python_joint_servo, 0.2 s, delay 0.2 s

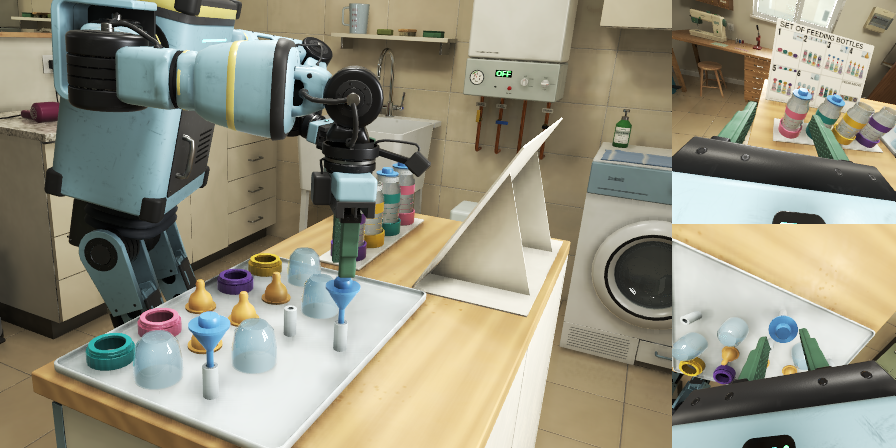R joints 99 72 -89 75 89 -88 -12, 458 -575 134, -1 -1 -100, 26 -97 1, 42. L joints 99 48 -125 138 -28 -69 -70, 437 117 162, 89 -42 -18, -43 -90 -1, 74. Torso joints 499. Base. Camera 509 -1300 416, -8 95 -31, 99 10 5
right.servo_j([1.726, 1.256, -1.557, 1.309, 1.554, -1.540, -0.207])
right.gripper.move(0.042)
left.servo_j([1.727, 0.839, -2.190, 2.407, -0.495, -1.206, -1.221])
left.gripper.move(0.074)
torso.move(0.499)
base.move(0.000, 0.000, 0.000)

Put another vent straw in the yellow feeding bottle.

right.servo_j([1.682, 1.246, -1.562, 1.297, 1.553, -1.491, -0.208])
